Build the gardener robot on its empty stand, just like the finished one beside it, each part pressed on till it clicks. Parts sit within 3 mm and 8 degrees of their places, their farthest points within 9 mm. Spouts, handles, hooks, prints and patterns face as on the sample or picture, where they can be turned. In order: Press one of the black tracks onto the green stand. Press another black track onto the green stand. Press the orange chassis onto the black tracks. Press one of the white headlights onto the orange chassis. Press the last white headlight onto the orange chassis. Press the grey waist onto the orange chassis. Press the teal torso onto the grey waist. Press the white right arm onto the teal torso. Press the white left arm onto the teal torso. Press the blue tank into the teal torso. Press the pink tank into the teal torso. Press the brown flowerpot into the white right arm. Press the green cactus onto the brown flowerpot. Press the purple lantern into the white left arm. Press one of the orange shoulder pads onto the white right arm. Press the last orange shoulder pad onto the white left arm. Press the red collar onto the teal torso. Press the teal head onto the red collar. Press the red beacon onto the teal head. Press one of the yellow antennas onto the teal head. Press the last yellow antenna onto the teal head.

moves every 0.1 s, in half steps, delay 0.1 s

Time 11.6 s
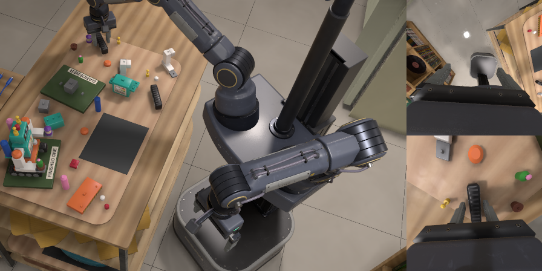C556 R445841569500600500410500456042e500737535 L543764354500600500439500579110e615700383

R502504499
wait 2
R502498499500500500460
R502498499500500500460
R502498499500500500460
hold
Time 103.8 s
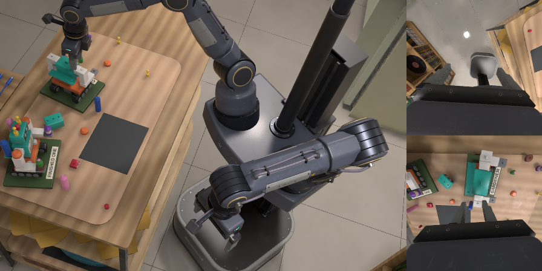C556 R440798500491600497513504599036e516706502 L543764354500600500439500579110e615699383

R572566458501466510500
R555576469501466510500
R537576477501466510500
R521570487503468510500
R511556494503476510500
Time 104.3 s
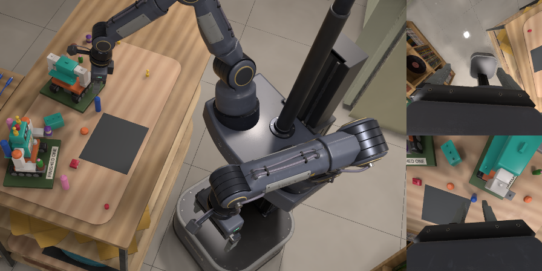C556 R452815492484599495485502599036e520704503 L543764354500600500439500579110e615699383

R504540501502482508500
R504520501
hold
R502498499
hold
hold
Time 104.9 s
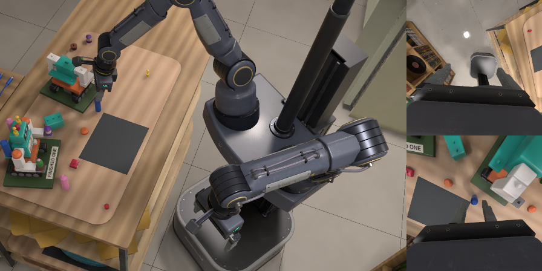C556 R452822492480598495475500597036e516706503 L543764354500600500439500579110e615699383

R502506499
R502514499498498501500
R502528499
R501534502
R502538499
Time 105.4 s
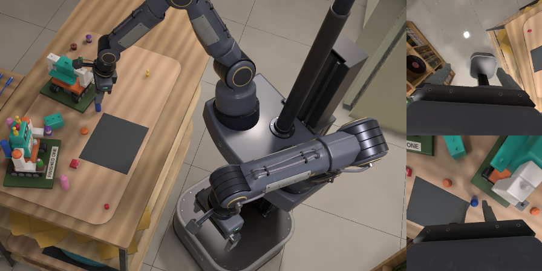C556 R452826492480598494474501597036e514708503 L543764354500600500439500579110e615699383

R503536501
R503526501
R503516501
hold
R502500499
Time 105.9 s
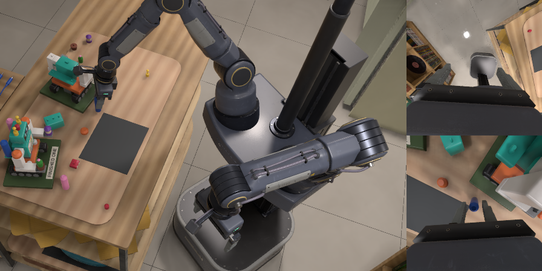C556 R452833492480598494474501597036e509712502 L543764354500600500439500579110e615699383

hold
R502498499500500500464
hold
hold
hold
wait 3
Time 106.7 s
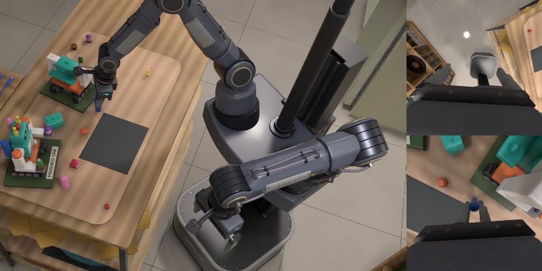C556 R452833492480598494474501597019e509712501 L543764354500600500439500579110e615699383

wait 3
R503478501
R503454501
R502434499
R502424499
R501418502
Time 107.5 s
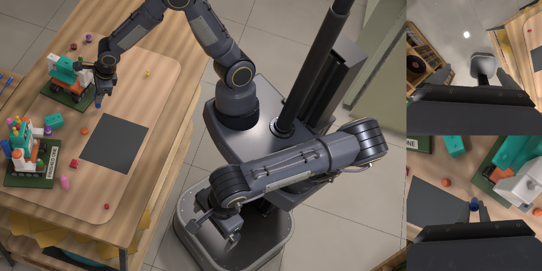C556 R452826492480598494474501597019e514708503 L543764354500600500439500579110e615699383

R499416503500502500500
R489408504500504500500
R477398507500508500500
R458398514500512500500
R441410519500516500500
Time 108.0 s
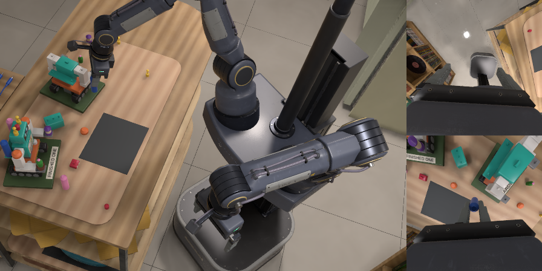C556 R450803492480598494477501597019e526701507 L543764354500600500439500579110e615699383

R423438523500516500500
R416466525500514500500
R441514519500510500500
R473548509500506500500
R495556504
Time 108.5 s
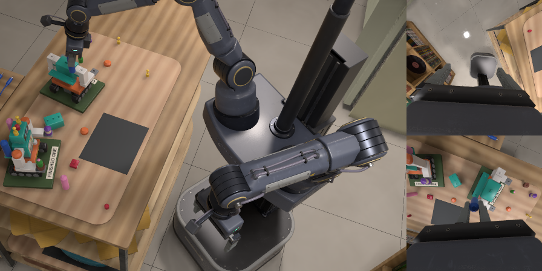C556 R432791498480598497489501599019e517706503 L542764354500600500439500579110e615699383

R503540501
R504522501
hold
R502498499
hold
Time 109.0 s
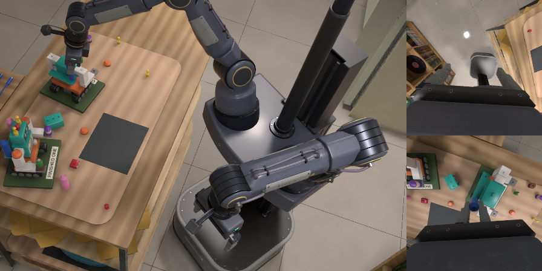C556 R431800498480598497490501599019e514708502 L543764354500600500439500579110e615699383

R502498499
R502504499
R501508497
R502510499
R502510499
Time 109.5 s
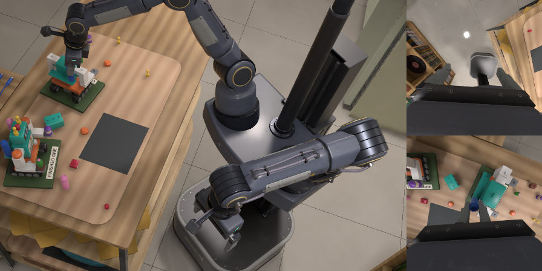C556 R431802498480598497490501599019e513709502 L543764354500600500439500579110e615699383

R503510501
R503508501501500502500
R502504499
hold
hold
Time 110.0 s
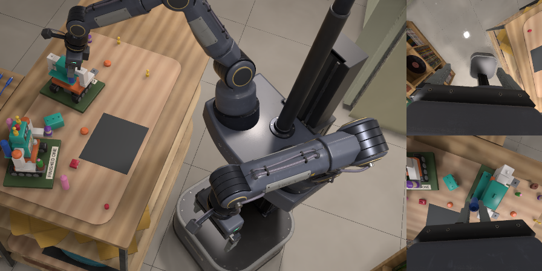C556 R431803498479598497490500599019e512709502 L543764354500600500439500579110e615699383

R502508499
R502516499
R502522499
R500528500
hold
hold
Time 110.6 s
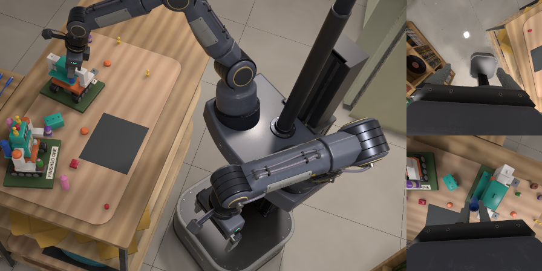C556 R431804498479598498490500600019e512709501 L543764354500600500439500579110e615699383

R500528500
hold
R500526500
R502514499
R502502499499500498512
R502498499
hold
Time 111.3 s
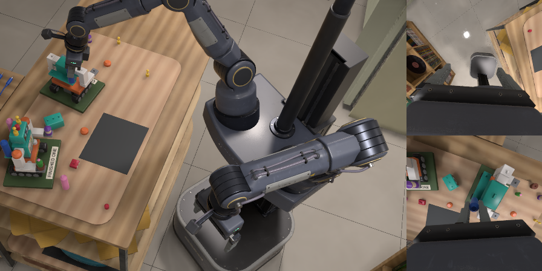C556 R431804498479598498490500600020e512709501 L543764354500600500439500579110e615700383

hold
R504494501
R503478501
R502456499500500500506
R504434492
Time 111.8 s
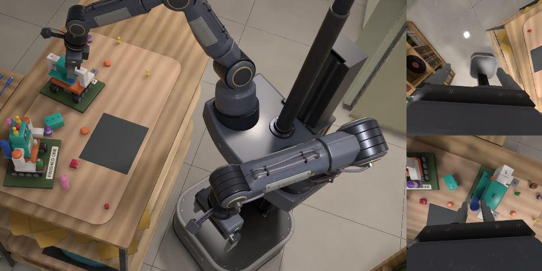C556 R431801498480598498490500600037e513709501 L543764354500600500439500579110e615699383

R506428479500498500500
R505446446501494497500
R507474412503492495500
R509502392503488495500
R510516389503486495500
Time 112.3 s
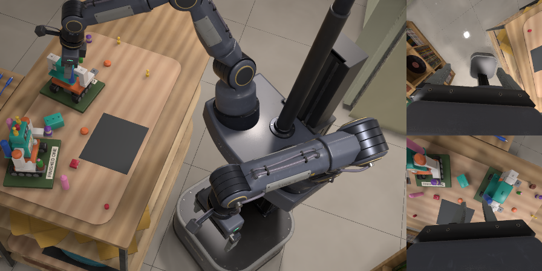C556 R432789485482598498486500599037e516706499 L543764354500600500439500579110e615699383

R509526392504486492500
R509532392504486492500
R508538396503486495500e473528437
R510540396502486493500e475530435
R509540398502486493500e473538435
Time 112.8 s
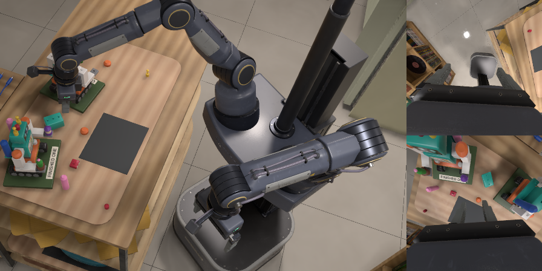C556 R434797457488599499474498596037e510711486 L543764354500600500439500579110e615699383

R511544398500486494500
R510546400501486496500
R508548401502484493500
R509550405502484493500
R508552409500486494500
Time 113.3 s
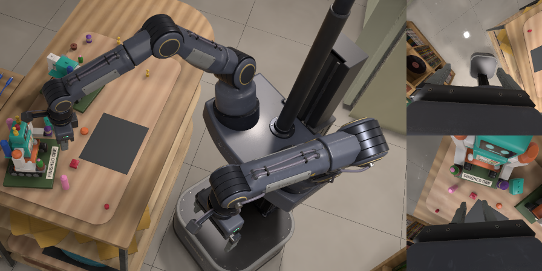C556 R435809431494600500461498592037e504722470 L543764354500600500439500579110e615699383

R509548424500486494500
R505544439500488494500
R506538460501490496500
R503530476499492498500
R503514491
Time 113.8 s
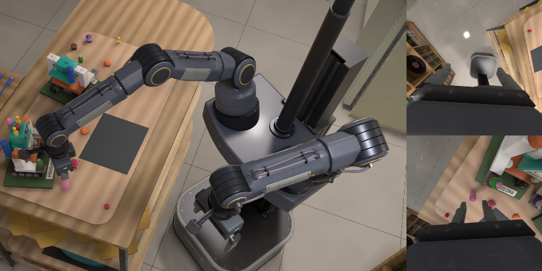C556 R437821415500600500451499587037e499737458 L543764354500600500439500579110e616699383

R501504497
hold
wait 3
R501498504
hold
hold
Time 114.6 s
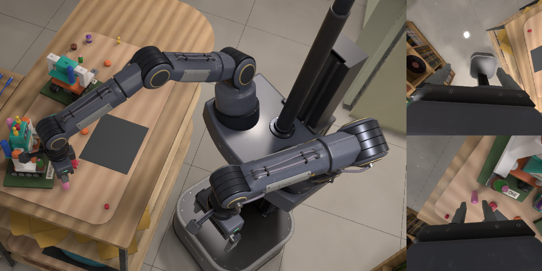C556 R437822414500600500450500587037e498739457 L543764354500600500439500579110e616699383

hold
R503506501
R503516501
R503528501
R501534502
R501538502
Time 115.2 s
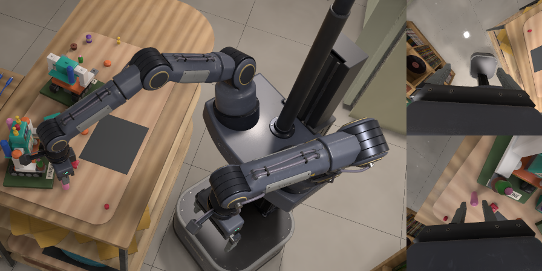C556 R437827414500600500450500587037e497741456 L543764354500600500439500579110e616699383

R501536502
R503528501
R503516501
hold
hold
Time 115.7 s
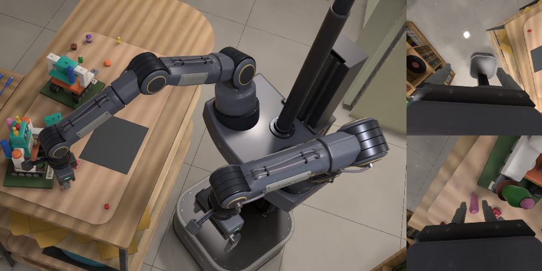C556 R437834414500600500450500587037e496744455 L543764354500600500439500579110e616699383

hold
R503498501500500500463
hold
hold
hold
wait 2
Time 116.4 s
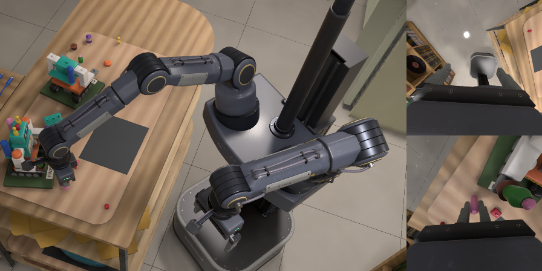C556 R437834414500600500450500587019e496744455 L543764354500600500439500579110e616699383

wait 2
R501478504
R500454506
R497428518500502500500
R494418533
R488414554500504500500
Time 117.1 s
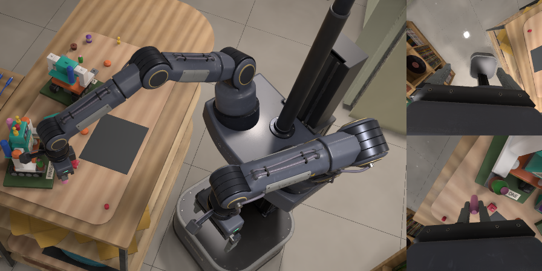C556 R436823416500600500451500587019e498740457 L543764354500600500439500579110e616699383

R484418573500506500500
R480428587500506500500
R478438593500506500500
R479446597
R478452602500504500500
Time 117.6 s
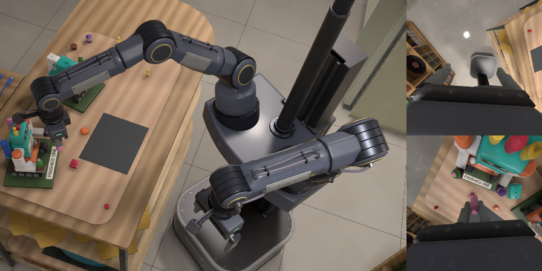C556 R430804439499600500455500589019e499726472 L543764354500600500439500579110e616699383

R477460604502506499500
R475464605502506499500
R474468607500506500500
R476472607
R476476607500504500500
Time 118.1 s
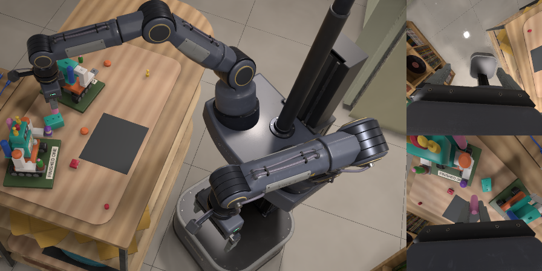C556 R424796463500600500459500591019e499723483 L543764354500600500439500579110e615699383

R474478607500506500500
R475484609500506500500
R475488611500506500500
R476494609
R476502602502504499500
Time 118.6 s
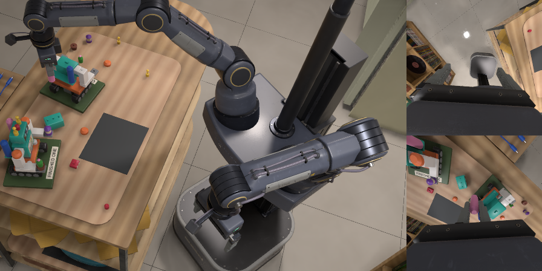C556 R417792494500600499463501593019e495726497 L543764354500600500439500579110e615699383

R482518580
R488534554
R495540525
R502534506
R504520499
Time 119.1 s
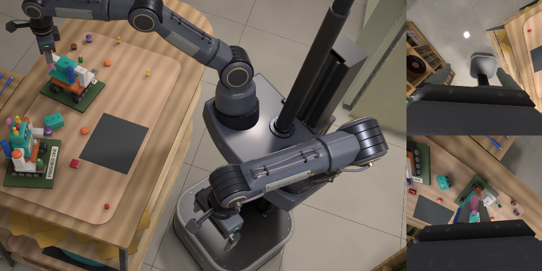C556 R413800506501600500464500593019e491732502 L543764354500600500439500579110e615699383

hold
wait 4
R504496499
R506496498
hold
hold
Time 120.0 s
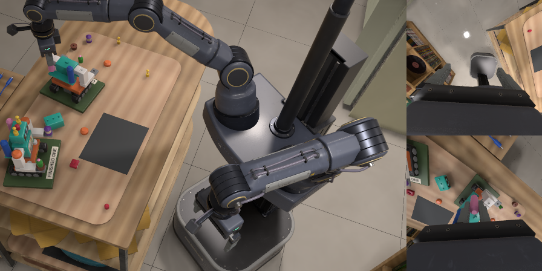C556 R414800506500600500464500593019e491732502 L543764354500600500439500579110e615699383

hold
R502502499
R502508499499500503500
R504510499
R504508501
R504510501
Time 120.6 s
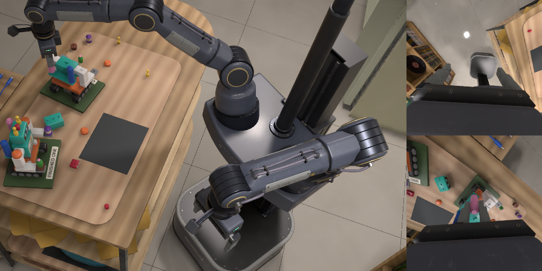C556 R414802506499600500464500593019e492731502 L543764354500600500439500579110e615699383

R503510501
hold
hold
R504508499
R504516501
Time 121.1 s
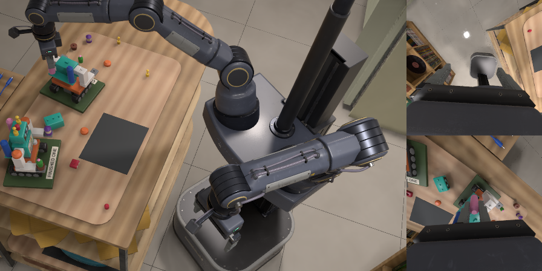C556 R414804506499600500464500593019e491732502 L543764354500600500439500579110e615699383

R504526501
R503532501
hold
R504532501
hold
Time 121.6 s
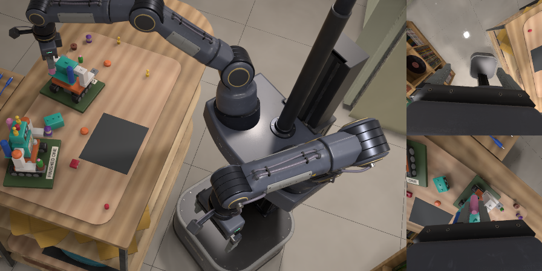C556 R414804506499600500464500593019e491732502 L543764354500600500439500579110e615699383

hold
R504516501
R504500501499500498512
R504498501
hold
hold
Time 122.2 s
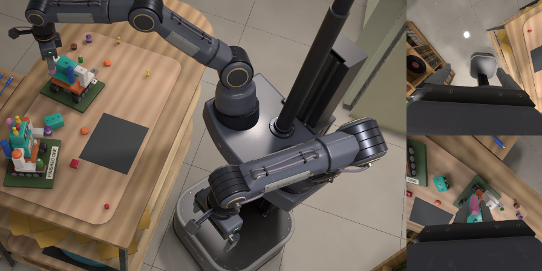C556 R414804506500600500464500593031e491732502 L542764354500600500439500579110e615699383

R503490501
R502474499
R503454501500500500510
R504432513
R508430531
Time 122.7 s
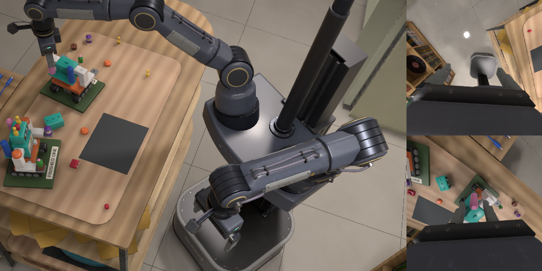C556 R414796507500600500464500593041e492730502 L543764354500600500439500579110e615699383

R511458566497498503500
R514500594496496506500
R516536608496494508500
R516550602496492508500
R515560598497492509500
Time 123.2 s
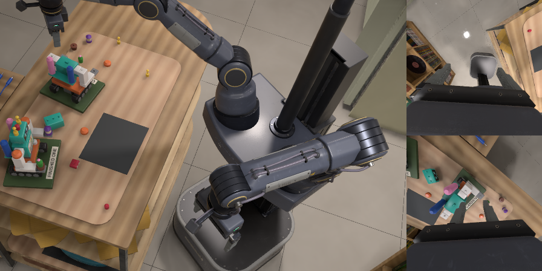C556 R416795526496600497461501592041e495728511 L543764354500600500439500579110e615699383

R514564594497494509500
R513572592497494509500
R513576586496494508500
R514582582497492509500
R510582570497492509500
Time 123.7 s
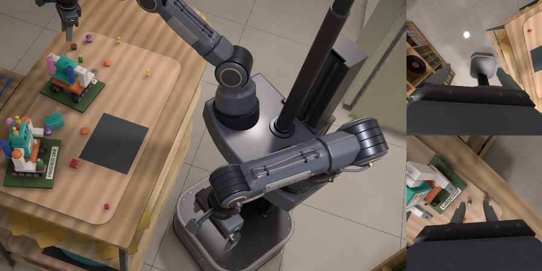C556 R419814550489599493456501590041e496733524 L543764354500600500439500579110e615699383

R510578556497494509500
R505570541497494509500
R504556526498496507500
R504542511499496504500
R503518503
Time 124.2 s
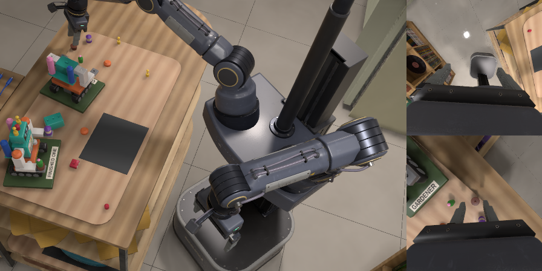C556 R420832561483598489451501587041e495744534 L543764354500600500439500579110e615699383

hold
hold
R502504499
R500514500
R500528500
R502536499
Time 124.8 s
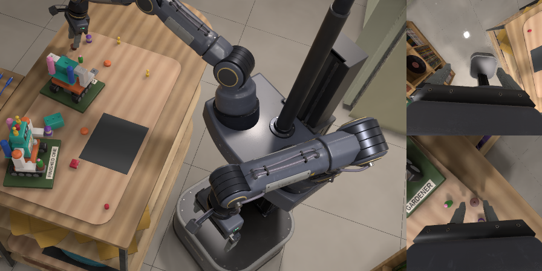C556 R420836562482598490450500587041e494747535 L543764354500600500439500579110e615699383

R504530499
R504516499
R502506499
hold
hold
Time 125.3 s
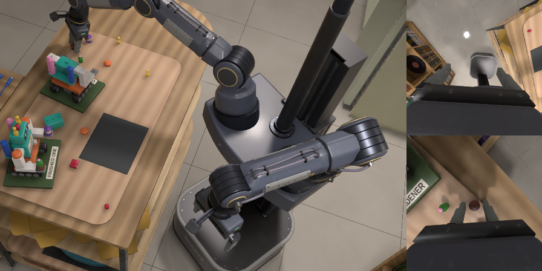C556 R420842562482598490450500587041e493750535 L543764354500600500439500579110e615699383

R503496501501500502460
hold
hold
R504498499
hold
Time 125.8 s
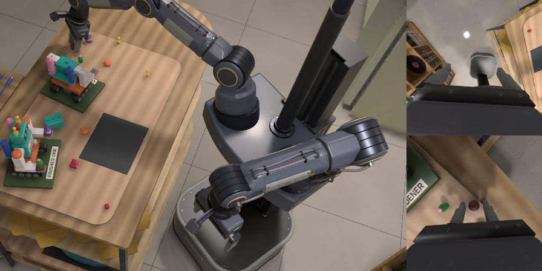C556 R420842562481598490450500587041e493749535 L543764354500600500439500579110e615699383

hold
hold
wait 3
R505478496500498500500
R509456489500494500500
R519436469500486500500
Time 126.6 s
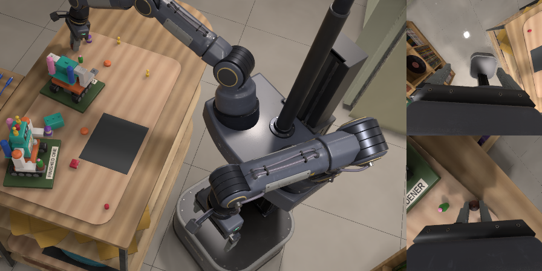C556 R420841562482598490450500586023e493748535 L542764354500600500439500579110e615699383

R533432447500480500500e524424471
R545432426500474500500
R552436416499468498500
R554444413499468498500
R557450410499468498500
